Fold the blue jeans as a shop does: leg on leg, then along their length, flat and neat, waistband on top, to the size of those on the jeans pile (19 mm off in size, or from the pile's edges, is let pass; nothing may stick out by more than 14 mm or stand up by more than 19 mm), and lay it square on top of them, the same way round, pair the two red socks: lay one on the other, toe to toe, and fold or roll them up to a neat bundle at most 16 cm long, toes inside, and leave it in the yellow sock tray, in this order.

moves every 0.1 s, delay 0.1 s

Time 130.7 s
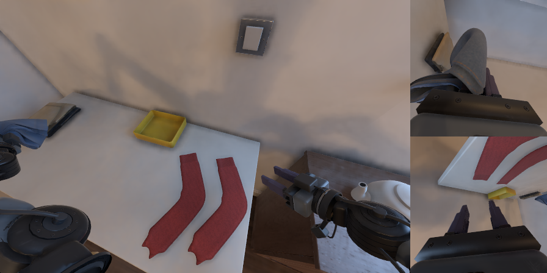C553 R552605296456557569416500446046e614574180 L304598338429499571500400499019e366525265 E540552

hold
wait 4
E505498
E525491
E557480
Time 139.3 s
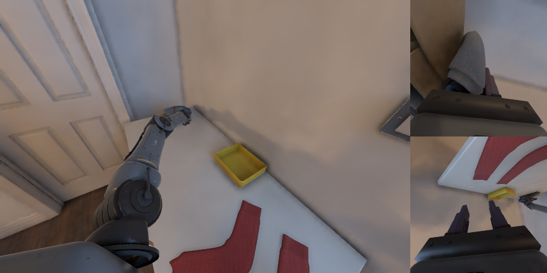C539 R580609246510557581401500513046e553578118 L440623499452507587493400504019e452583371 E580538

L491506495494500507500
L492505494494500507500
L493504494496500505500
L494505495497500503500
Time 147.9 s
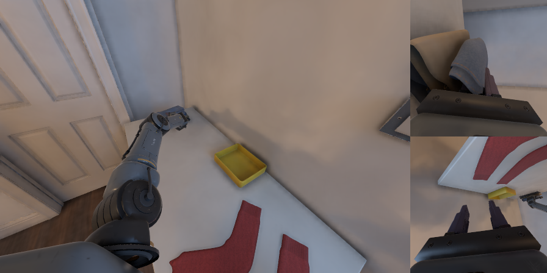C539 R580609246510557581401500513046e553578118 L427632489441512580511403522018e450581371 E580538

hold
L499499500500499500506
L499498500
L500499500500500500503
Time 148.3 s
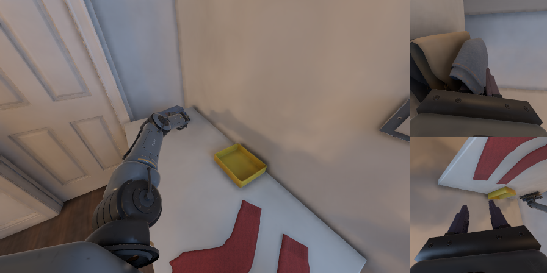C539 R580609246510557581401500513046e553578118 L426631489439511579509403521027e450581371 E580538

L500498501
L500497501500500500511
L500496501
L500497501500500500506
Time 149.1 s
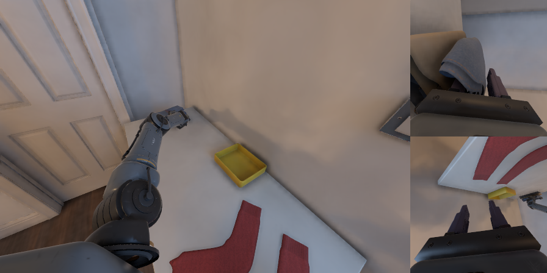C539 R580609246510557581401500513046e553578118 L427629490439512579509403521042e450580371 E580538

hold
hold
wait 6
Le499500499
Le498500499
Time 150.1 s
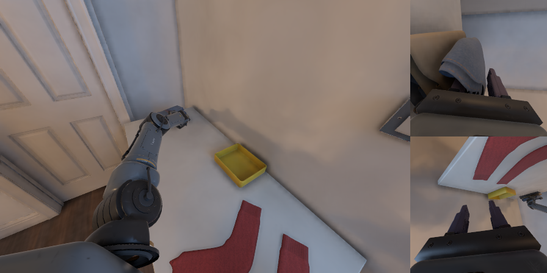C539 R580609246510557581401500513046e553578118 L427629490439511579509403521042e449580371 E580538

Le498501499
Le498500499
Le498500499
hold
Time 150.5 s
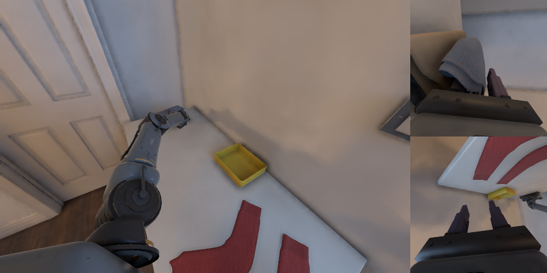C539 R580609246510557581401500513046e553578118 L427629490439512579509403521042e448580371 E580538

Le498501499
Le497501499
hold
Le498500499
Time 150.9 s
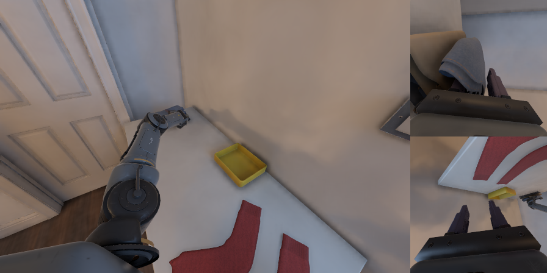C539 R580608246510557581401500513046e553578118 L427628490439512579509403521042e448580370 E580538

Le494501498
Le487504497
L500500500e480508495
Le482509495
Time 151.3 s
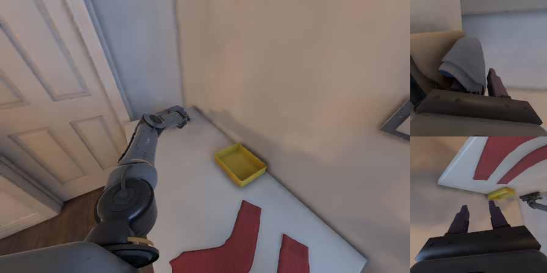C539 R580608246510557581401500513046e553578118 L427628490439511579509403521042e445581370 E580538

L503502496e484507495
L513501483e475501493
L522499470e471494492
L525498464e478491493
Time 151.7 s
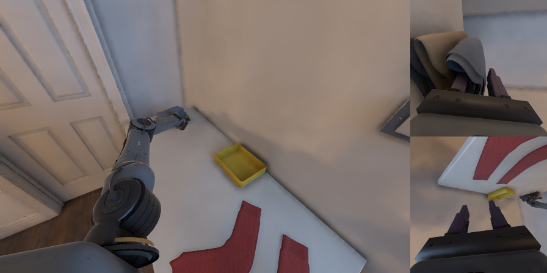C539 R580609246510557581401500513046e553578118 L430629484439512578509403521042e435584367 E580538

L526497463e485493495
L526496464e487500495
L525496465e489508494
L524496466
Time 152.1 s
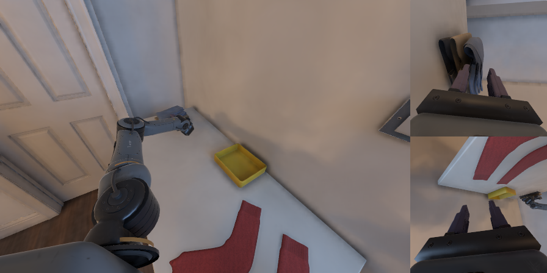C539 R580609246510557581401500513046e553578118 L442628468440512579509403521042e427582364 E580538

L523494468
L516494478
L507496490
L502497497
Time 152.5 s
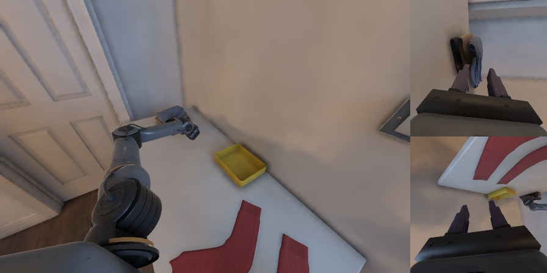C539 R580609246510557581401500513046e553578118 L450626456439512579509403522042e422589361 E580538

hold
hold
hold
L497493503501499498500
L495485507502499497500
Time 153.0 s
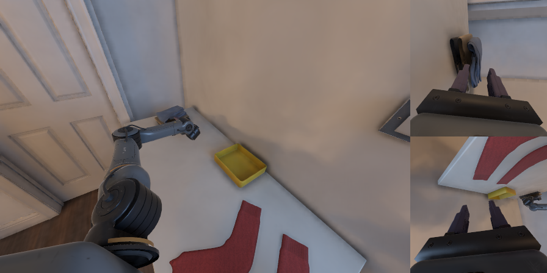C539 R580609246510557581401500513046e553578118 L450625456439512579509403521042e422590361 E580538

L492483510503499497500
L491485511503498496500
L490489512503498496500
L489492514503499497500
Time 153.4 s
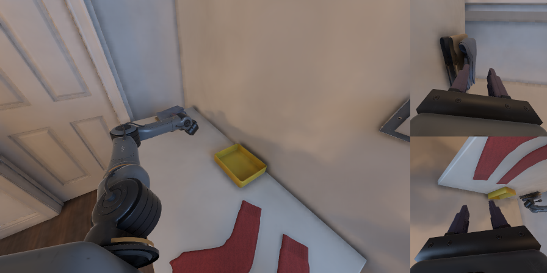C539 R580609246510557581401500513046e553578118 L447619460438512578503402518042e421587361 E580538

L486495518503499497500
L483498522502499497500
L478499526502500498500
L475499529502500498500
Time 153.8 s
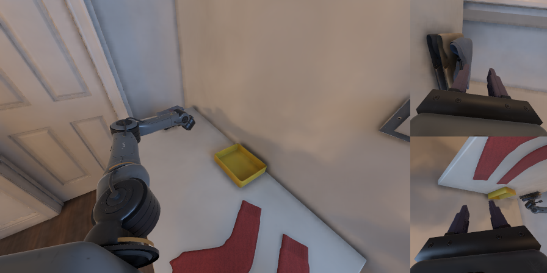C539 R580609246510557581401500513046e553578118 L440616468437512577498401514042e423581362 E580538

L475499529502499497500
L477499528502499497500
L481499523502500497500
L486500517502500498500
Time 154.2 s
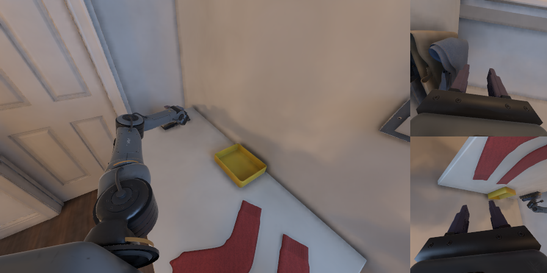C539 R580609246510557581401500513046e553578118 L429616481436512576494401510042e428578365 E580538

L490502510
L495504506
L497505503
L498506502
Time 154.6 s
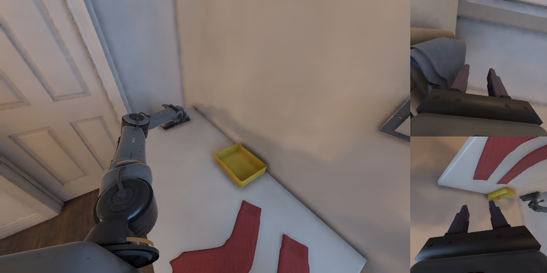C539 R580609246510557581401500513046e553578118 L425616486436511576493401509042e432578366 E580538

L499506501
L500506500
L500506499
L499505499
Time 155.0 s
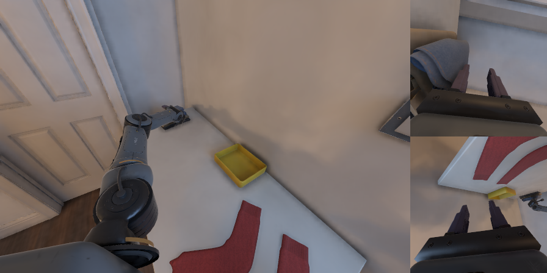C539 R580609246510557581401500513046e553578118 L424619487436511576493401509042e433579367 E580538

L499505500
L499506500
L500506500
L500505499
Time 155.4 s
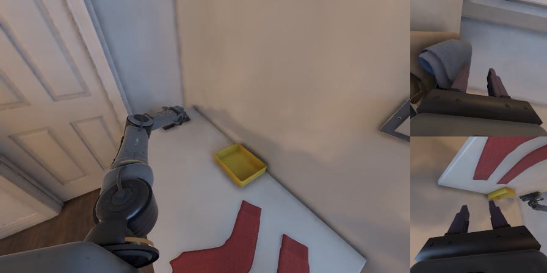C539 R580609246510557581401500513046e553578118 L424621487436511576493401508042e434579367 E580538

L500505499
L500506500
hold
hold
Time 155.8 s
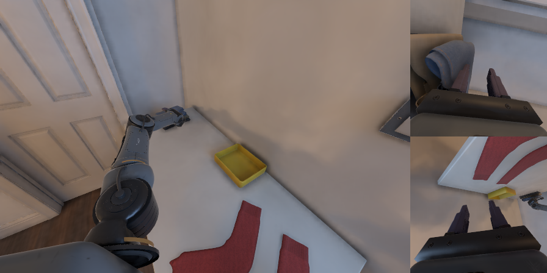C539 R580609246510557581401500513046e553578118 L424624486436511576493401508041e436580367 E580538

hold
hold
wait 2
L500497499
L500493499
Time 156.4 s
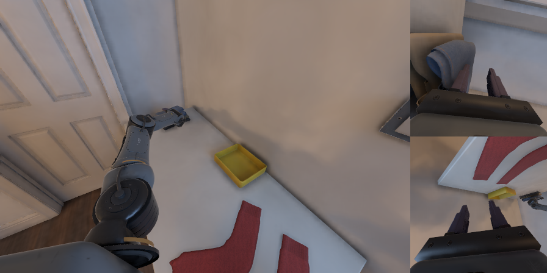C539 R580609246510557581401500513046e553578118 L424623486436511576493401508041e436580368 E580538

L499491500
L499491500
L499491499
L499492499
